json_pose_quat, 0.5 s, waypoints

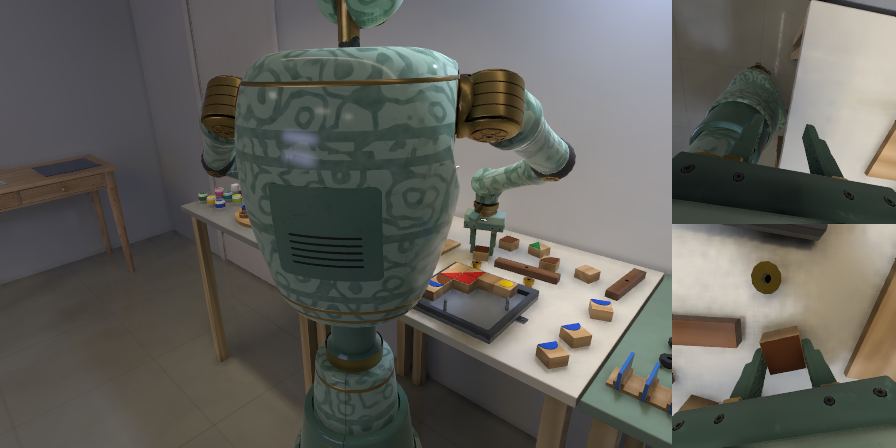R 500 -285 26, 0 0 -100, 18 98 0, 43. L 273 125 86, 1 1 -100, 81 -58 1, 49. Base. Camera -774 -186 628, 89 25 -38, 25 -97 -4
{"right": {"position": [0.500, -0.285, 0.026], "rotation": [0.001, -0.091, -0.996, -0.001], "gripper": 0.043}, "left": {"position": [0.273, 0.125, 0.086], "rotation": [0.000, 0.890, 0.457, 0.007], "gripper": 0.049}, "base": [0.000, 0.000, 0.000]}

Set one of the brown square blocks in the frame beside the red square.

{"right": {"position": [0.500, -0.284, 0.057], "rotation": [0.002, -0.086, -0.996, 0.003], "gripper": 0.033}, "base": [0.000, 0.000, -0.001]}
